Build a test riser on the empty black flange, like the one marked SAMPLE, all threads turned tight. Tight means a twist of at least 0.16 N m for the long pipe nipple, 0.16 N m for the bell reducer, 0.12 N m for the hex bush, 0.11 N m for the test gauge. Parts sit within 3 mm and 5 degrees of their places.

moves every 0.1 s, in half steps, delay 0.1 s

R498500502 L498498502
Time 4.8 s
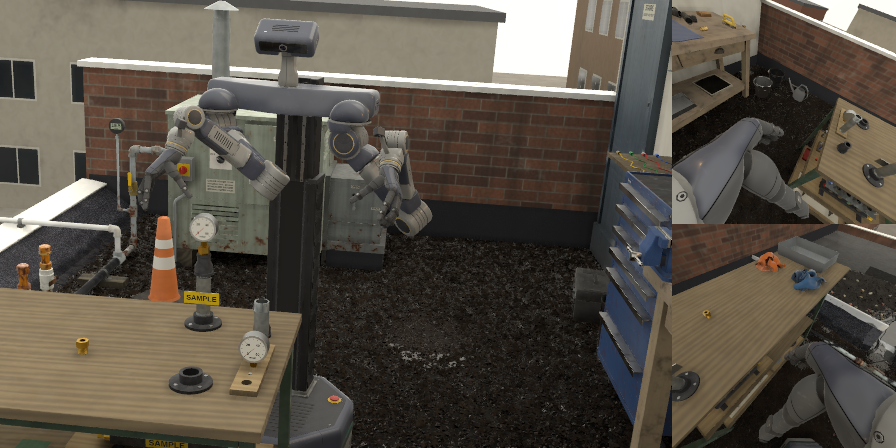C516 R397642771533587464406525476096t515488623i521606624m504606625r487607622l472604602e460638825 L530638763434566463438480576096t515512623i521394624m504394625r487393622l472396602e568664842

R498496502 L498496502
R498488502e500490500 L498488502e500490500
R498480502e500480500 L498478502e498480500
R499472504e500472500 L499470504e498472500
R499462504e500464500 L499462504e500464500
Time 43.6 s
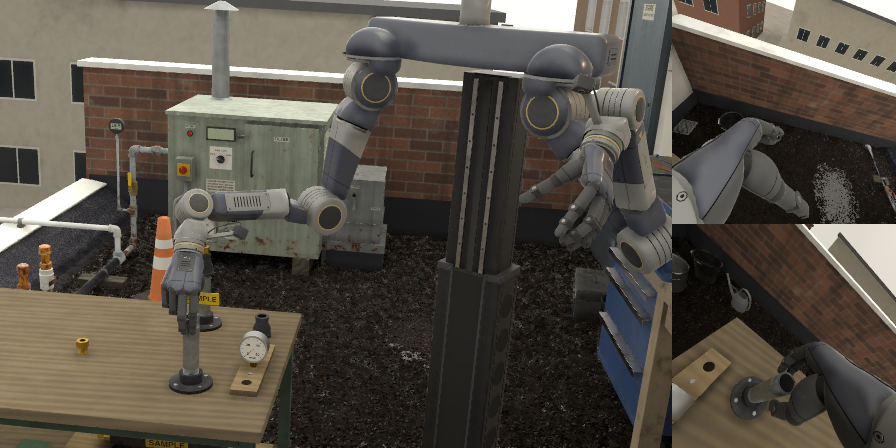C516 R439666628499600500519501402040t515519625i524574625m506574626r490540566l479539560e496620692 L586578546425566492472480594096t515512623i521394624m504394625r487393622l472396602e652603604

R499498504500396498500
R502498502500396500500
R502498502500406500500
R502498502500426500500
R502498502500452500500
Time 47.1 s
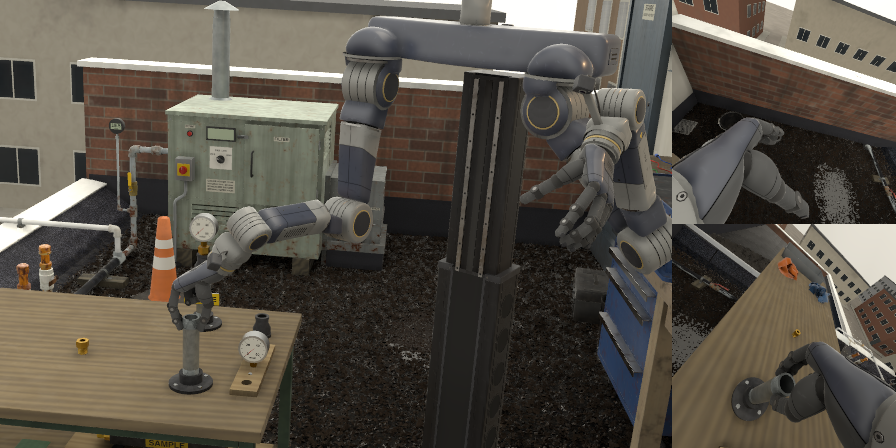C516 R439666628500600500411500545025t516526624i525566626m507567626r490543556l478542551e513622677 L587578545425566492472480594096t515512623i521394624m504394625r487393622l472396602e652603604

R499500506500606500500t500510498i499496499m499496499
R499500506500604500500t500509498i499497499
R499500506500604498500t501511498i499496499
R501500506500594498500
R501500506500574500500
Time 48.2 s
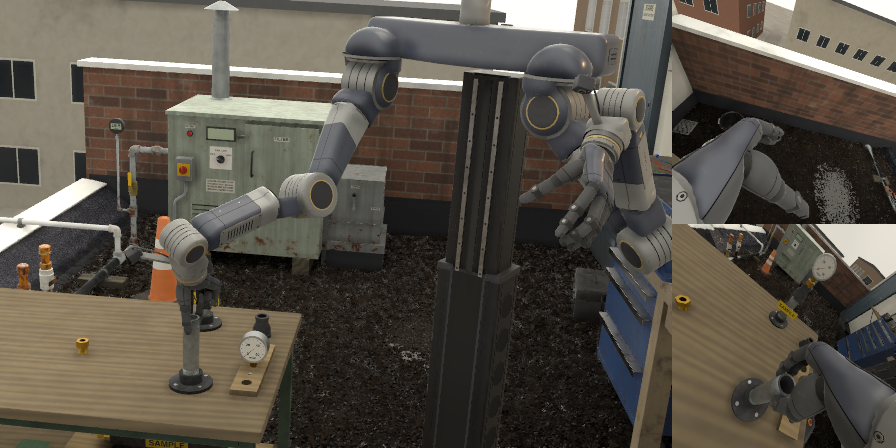C516 R439666628500600500508500600026t515525625i524566625m506567626r490543556l478542551e494603651 L586578546425566492472480594096t515512623i521394624m504394625r487393622l472396602e652604604

Rt500501500i500499500m500499500
R501500504500496500500t500499500i500501500m500502500
R501500504500490500500t500498500i500503500m500503500
R501500504500476500500t500497500i500504500m500504500
R499498504498454500500t500494500i500507500m500507500r500499502l500499501
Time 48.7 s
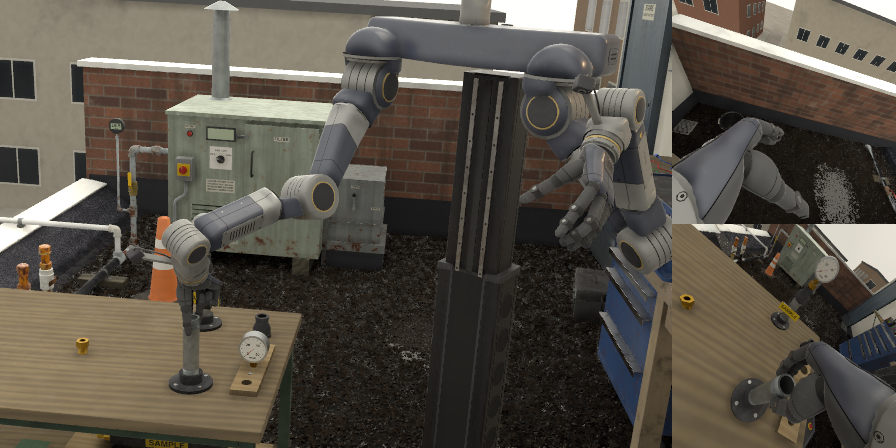C516 R439666628500600500498500600032t515522625i524569625m506570626r490543556l478542551e497605652 L586578546425566492472480594096t515512623i521394624m504394625r487393622l472396602e652604604

R500498502498432500500m500505500r500499504l500499504
R500500502500412502500t500498500l500499503
R502500502500402502500r500499506l501499505
R502498502500398500500
R500498502500398500500r500499505l500500503
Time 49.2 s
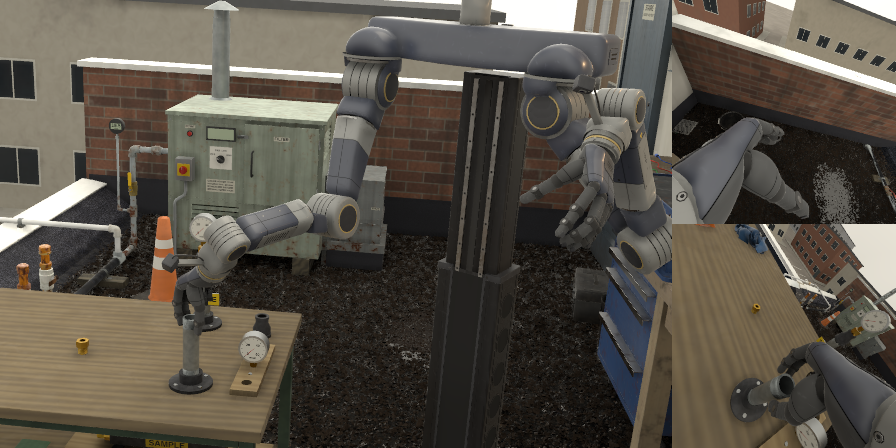C516 R439666628500600500426500567041t515519625i524574625m506575626r490541563l478540556e510619671 L587578546425566492472480594096t515512623i521394624m504394625r487393622l472396602e652603604

R500500502500398500500r500500502l500500502
R500500502500398500500r500500502
R500500502500400500500
R499498504500404502500l501500501
R498498504498408502500
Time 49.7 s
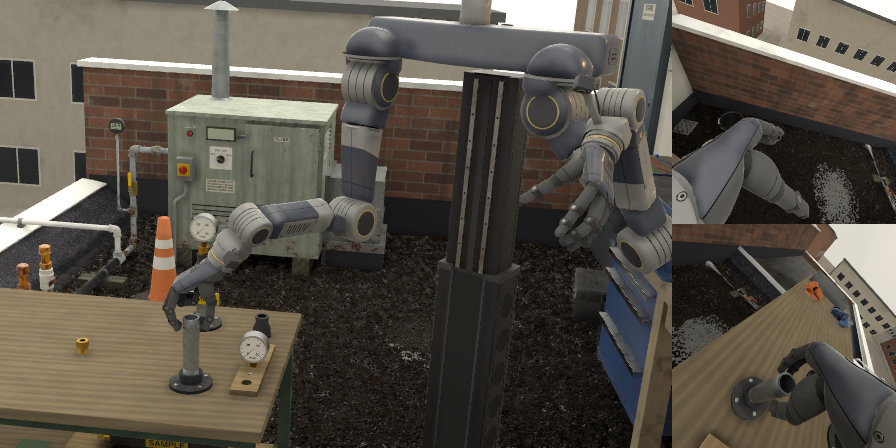C516 R439666628500600501402500479041t515519625i524574625m506575626r490540566l478540558e519625690 L586578546425566492472480594096t515512623i521394624m504394625r487393622l472396602e652603604

R498500504498410500500e497502524
R498500504500412500500l500499501
R498500504500412500500e463498509
R498500502498406500500
R497502508500400500500
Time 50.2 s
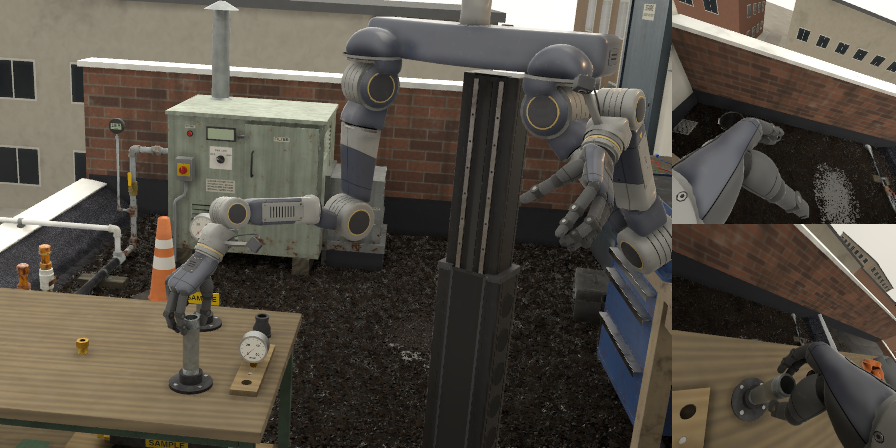C516 R439666628500600500452500412041t515519625i524574625m506575626r490540566l479539560e513625693 L586578546425566492472480594096t515512623i521394624m504394625r487393622l472396602e652604604

R499498504500398500500e412480491
R500498502500398498500
R499500504500396498500
R500498502500396500500
R500498502500398500500
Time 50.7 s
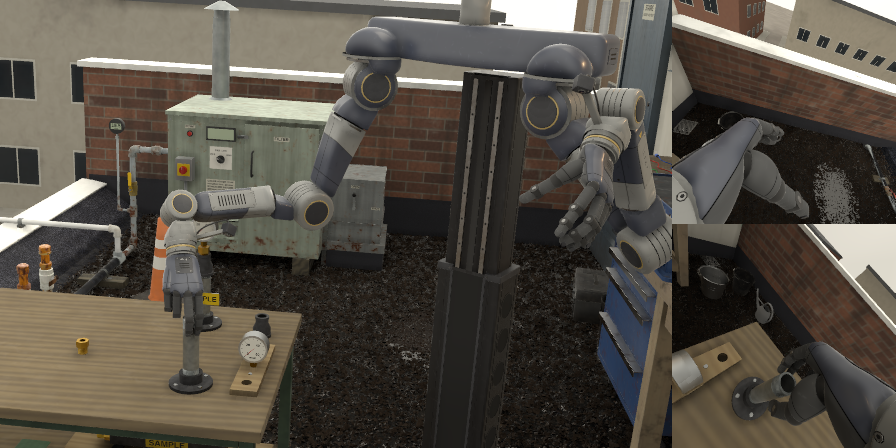C516 R439666628500600500546501411041t515519625i524574625m506575626r490540566l479539560e488616689 L586578546425566492472480594096t515512623i521394624m504394625r487393622l472396602e652604604

R502498502500398500500
R502498502498414500500
R502498502500436500500
R501498504500462500500
hold
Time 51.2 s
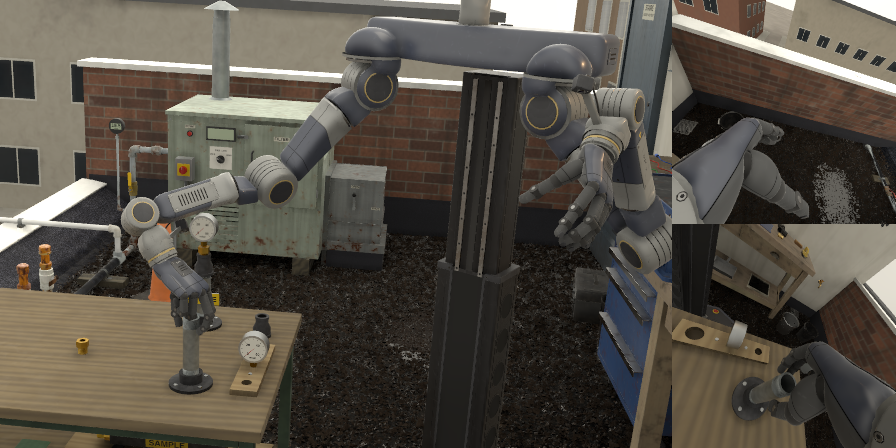C516 R439666628500600500592500461041t515519625i524574625m506575626r490540566l479539560e472602679 L586578545425566492472480594096t515512623i521394624m504394625r487393622l472396602e652604604

R502498502500498500500
hold
Rt500503499i500498500m500497499
Rt500507499i500495500m500494499
Rt500506500
